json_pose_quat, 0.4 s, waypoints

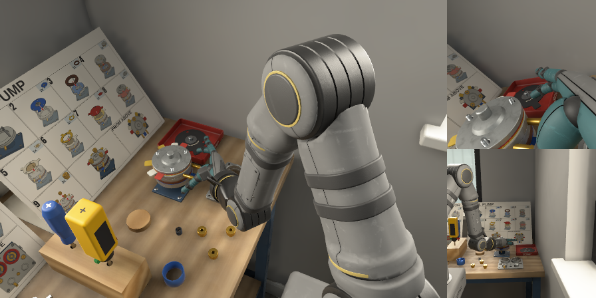R 458 -234 86, 93 5 -35, 5 -100 -1, 81, tips -17 -12 95, 22 119 84, 3 98 103. Base. Camera 143 204 638, 33 -64 -69, -90 -43 -3
{"arm": {"position": [0.458, -0.234, 0.086], "rotation": [0.020, -0.823, -0.018, -0.568], "gripper": 0.081, "thumb": [-0.017, -0.012, 0.095], "index": [0.022, 0.119, 0.084], "middle": [0.003, 0.098, 0.103]}, "base": [0.000, 0.000, 0.000]}

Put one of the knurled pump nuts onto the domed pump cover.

{"arm": {"position": [0.432, -0.226, 0.112], "rotation": [-0.011, -0.902, -0.104, -0.419], "thumb": [-0.017, -0.011, 0.095], "index": [0.022, 0.121, 0.080], "middle": [0.003, 0.098, 0.104]}}
